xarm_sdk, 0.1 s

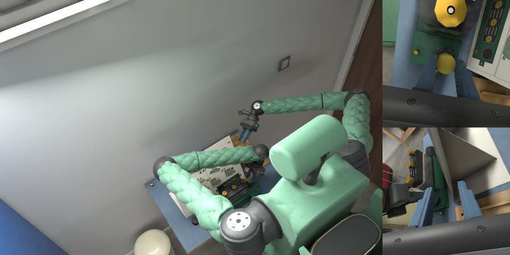R 635 -205 203, -30 81 -50, 87 2 -50, 35. L 456 -125 103, -1 28 -96, 100 0 -1, 27. Base. Camera -205 496 1636, 58 -28 -76, -53 -84 -10
right.set_servo_cartesian([635.2, -205.0, 202.7, -135.1, -45.3, 56.0])
right.set_gripper_position(274)
left.set_servo_cartesian([455.6, -125.2, 103.3, -179.5, -16.1, 89.8])
left.set_gripper_position(211)
base.move(0.0, 0.0, 0.0)

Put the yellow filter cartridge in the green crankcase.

right.set_servo_cartesian([635.3, -205.3, 202.6, -135.0, -45.3, 56.0])
left.set_servo_cartesian([455.6, -125.1, 82.1, -179.7, -15.9, 89.7])
left.set_gripper_position(193)
base.move(0.0, 0.1, 0.0)
